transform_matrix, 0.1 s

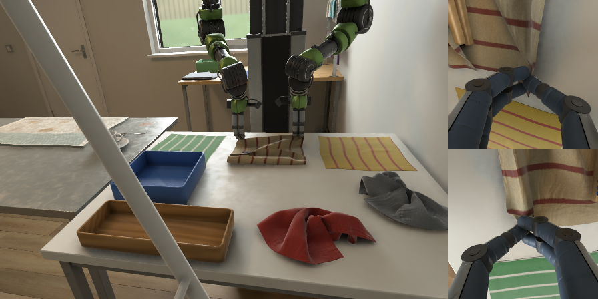R 238 -124 46, 12 0 -99, 99 -3 12, 0, tips 0 -4 145, 12 2 146, -12 4 146. L 234 91 50, 28 0 -96, -96 3 -28, 0, tips 0 8 144, 12 -1 145, -12 -2 145. Base. Camera 1228 40 451, -88 -21 -42, -19 98 -7
right matrix: 0.029 0.993 0.118 0.238 1.000 -0.029 0.005 -0.124 0.008 0.118 -0.993 0.046; gripper: 0.000; thumb: 0.000 -0.004 0.145; index: 0.012 0.002 0.146; middle: -0.012 0.004 0.146
left matrix: -0.024 -0.959 0.282 0.234 -1.000 0.026 0.002 0.091 -0.009 -0.282 -0.959 0.050; gripper: 0.000; thumb: 0.000 0.008 0.144; index: 0.012 -0.001 0.145; middle: -0.012 -0.002 0.145
base: 0.000 0.000 0.000

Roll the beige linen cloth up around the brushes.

right matrix: 0.029 0.997 0.072 0.233 1.000 -0.029 0.005 -0.123 0.007 0.072 -0.997 0.033; thumb: 0.000 0.019 0.130; index: 0.012 -0.017 0.136; middle: -0.012 -0.015 0.136
left matrix: -0.024 -0.964 0.264 0.227 -1.000 0.027 0.005 0.092 -0.012 -0.264 -0.964 0.036; thumb: 0.000 -0.014 0.131; index: 0.012 0.016 0.136; middle: -0.012 0.014 0.136
